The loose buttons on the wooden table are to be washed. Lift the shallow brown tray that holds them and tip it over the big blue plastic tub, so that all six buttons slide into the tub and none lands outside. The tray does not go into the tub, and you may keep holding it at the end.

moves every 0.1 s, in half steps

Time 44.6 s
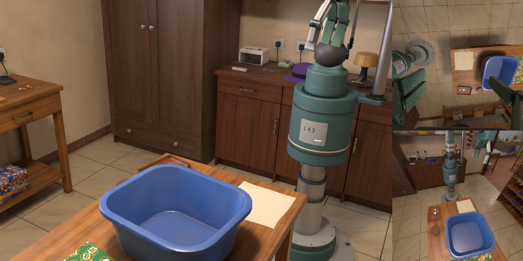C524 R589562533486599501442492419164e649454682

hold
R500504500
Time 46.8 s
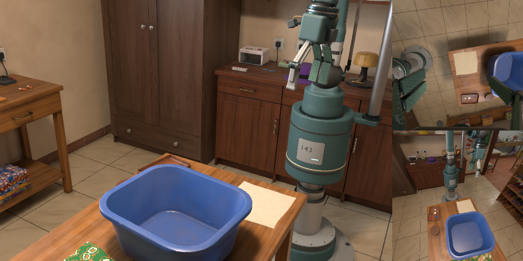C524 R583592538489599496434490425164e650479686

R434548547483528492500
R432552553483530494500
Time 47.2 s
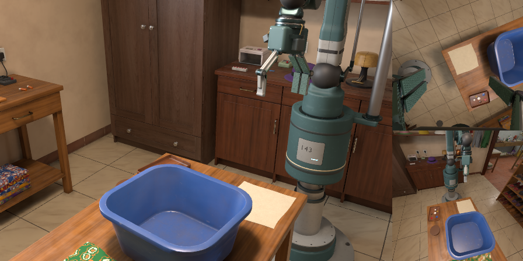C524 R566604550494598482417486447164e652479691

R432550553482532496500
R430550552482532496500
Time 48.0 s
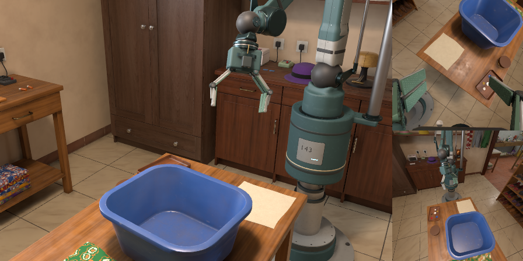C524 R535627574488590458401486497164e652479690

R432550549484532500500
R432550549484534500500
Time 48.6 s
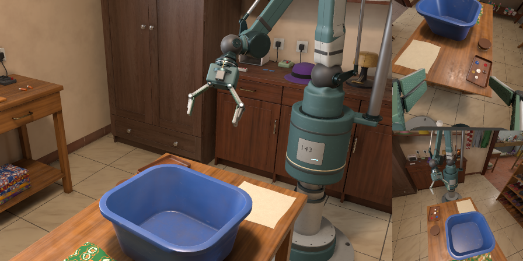C524 R513644590473578444407493535164e638479682

R433554541482532500500
R435554537482530500500
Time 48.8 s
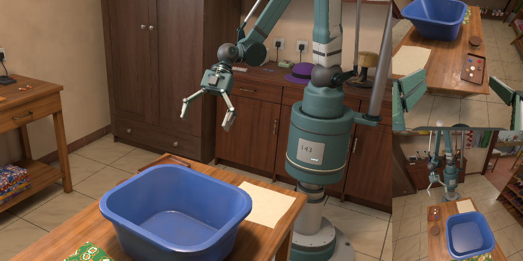C524 R506649594466573441411497546164e628481679

R438558533480528498500
R441558527480528498500
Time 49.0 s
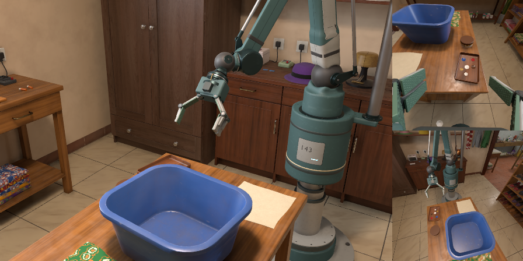C524 R501654597462569438415501553164e617483676

R447554522482524498500
R456546515484520498500
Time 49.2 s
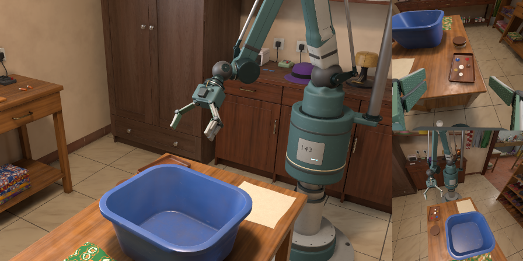C524 R494662600455562436422507562164e604487673

R469534511488516499500
R481522506494510499500
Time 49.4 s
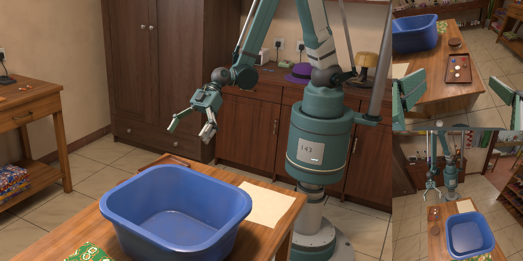C524 R491664601452559435425510565164e595491671

R492512503498504498500
hold
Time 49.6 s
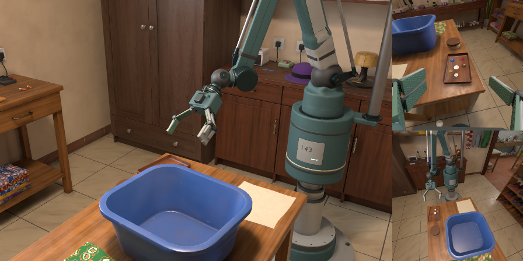C524 R490666602452559435426512566164e592492671

hold
hold
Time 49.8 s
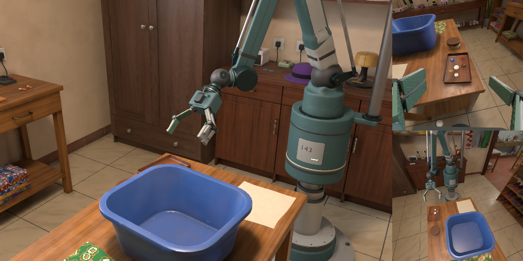C524 R490666601452559435426512566164e593492671

R486510480
R474520463
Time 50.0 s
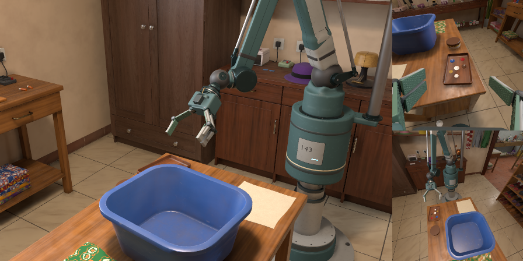C524 R488667599452559436426511566164e592492670

R463532450502500500500
R464536448
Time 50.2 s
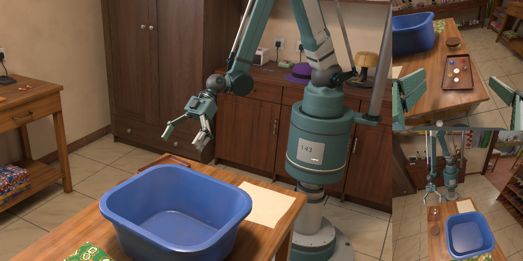C524 R484671593452560436426511566164e587495666

R460546445
R463546452500498500500
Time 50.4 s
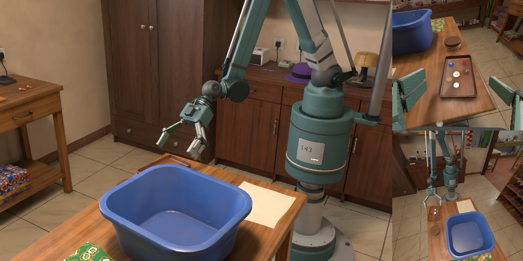C524 R480676587451560436426511566164e580500661

R470542460
R479532471500500500460
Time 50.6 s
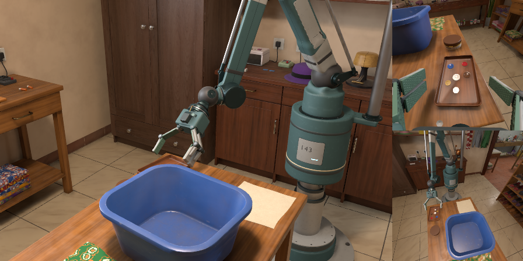C524 R477680584452559436425511566164e574504657

R486520480500500500460
R491512489502500498460
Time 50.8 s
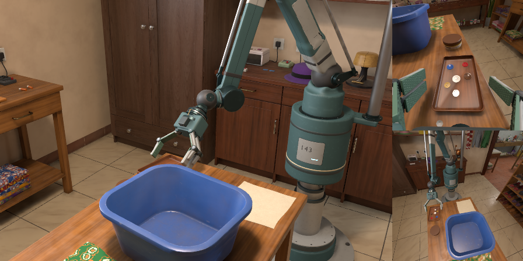C524 R475683581452560436426511566164e571506655

R496504496
R500500498500500500500
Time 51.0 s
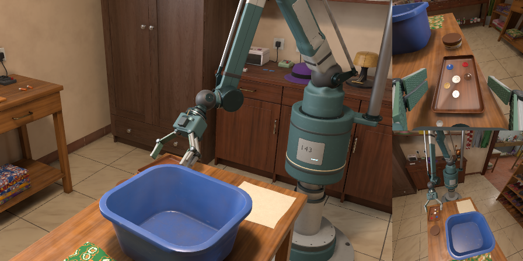C524 R475683581452560436426511566159e571507655

R502500500500500500460
R500500502500500500461
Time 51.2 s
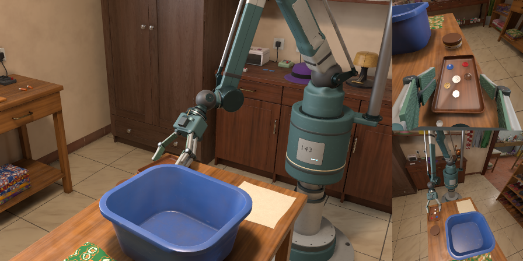C524 R475683581452560436426511566124e571507655

hold
hold
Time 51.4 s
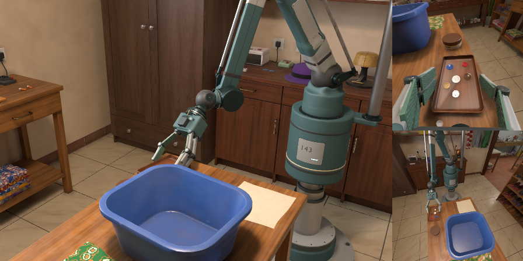C524 R475683581452560436426511566120e571507655

hold
hold
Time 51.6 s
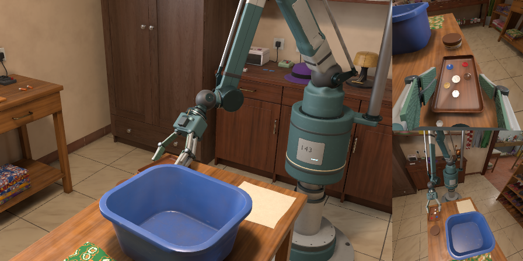C524 R475683581452560436426511566119e571507655

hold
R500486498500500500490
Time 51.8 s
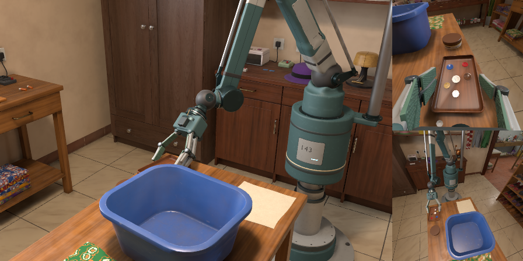C524 R475683581452560436426511566119e571507655

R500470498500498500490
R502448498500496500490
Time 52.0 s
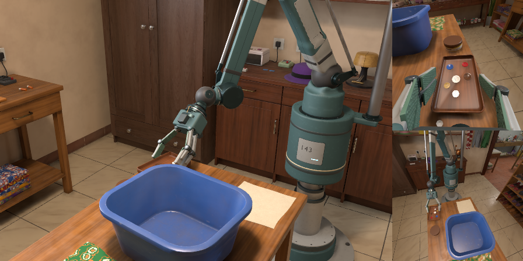C524 R475678581453561436425511565120e574504656

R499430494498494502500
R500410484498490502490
